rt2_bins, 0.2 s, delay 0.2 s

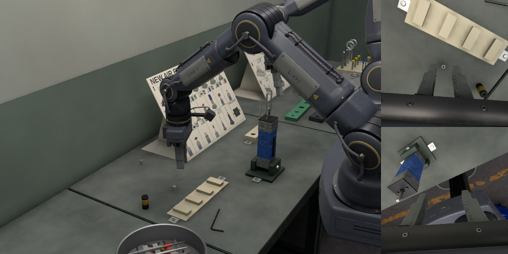R 328 -208 247, -24 18 -95, -58 -82 -1, 55. L 559 78 99, -4 -1 -100, -18 98 0, 25. Base. Camera 78 1126 721, 36 -84 -41, -92 -39 -2

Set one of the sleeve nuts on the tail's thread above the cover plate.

0 117 104 111 130 129 101 127 131 129 119 128 126 125 197 128 128 128
